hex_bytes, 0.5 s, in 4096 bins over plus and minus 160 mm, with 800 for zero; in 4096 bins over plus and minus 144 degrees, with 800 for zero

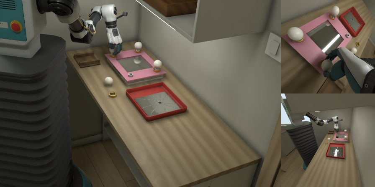R -101 945 1878, -23 93 30, 57 37 -73, 34, tips 11 23 124, 24 72 125, 6 73 125, -10 43 56, -22 41 51. Base. Camera 1033, 3 55 83, 100 -6 0

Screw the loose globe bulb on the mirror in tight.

7FD8027FC80385B8D4CE681F7F5806800800800800800800800800800800800800800800800
